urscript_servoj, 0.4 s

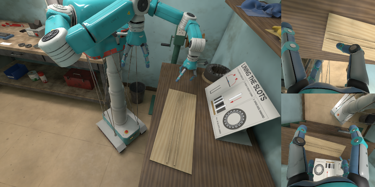R joints 81 41 -49 106 95 -111 -8, 402 -124 1282, 0 0 -100, 0 100 0, 126, tips 0 -73 123, 72 0 123, 0 72 123, -72 0 123. L joints 64 44 -65 85 -104 87 47, 507 221 1066, 0 0 -100, 100 -7 0, 59, tips 0 37 123, 96 0 108, 0 -36 123, -96 0 108. Torso joints 653. Base. Camera 804 -490 1605, -50 50 -71, 69 73 3
servoj([1.4128, 0.7086, -0.8603, 1.8531, 1.6595, -1.9372, -0.1414]) # right
rq_move(0) # right
set_thumb([0.000, -0.073, 0.123]) # right
set_index([0.072, 0.000, 0.123]) # right
set_middle([0.000, 0.072, 0.123]) # right
set_ring([-0.072, 0.000, 0.123]) # right
servoj([1.1151, 0.7695, -1.1266, 1.4783, -1.8073, 1.5099, 0.8220]) # left
rq_move(135) # left
set_thumb([0.000, 0.037, 0.123]) # left
set_index([0.096, 0.000, 0.108]) # left
set_middle([0.000, -0.036, 0.123]) # left
set_ring([-0.096, 0.000, 0.108]) # left
set_torso([0.653])
set_base([0.000, 0.000, 0.0000])

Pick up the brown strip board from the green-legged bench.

servoj([1.0585, 0.6378, -1.1526, 1.2636, -1.8955, 1.4044, 1.0405]) # left
set_thumb([0.000, 0.037, 0.124]) # left
set_ring([-0.096, 0.000, 0.109]) # left
set_base([0.000, 0.000, -0.0006])
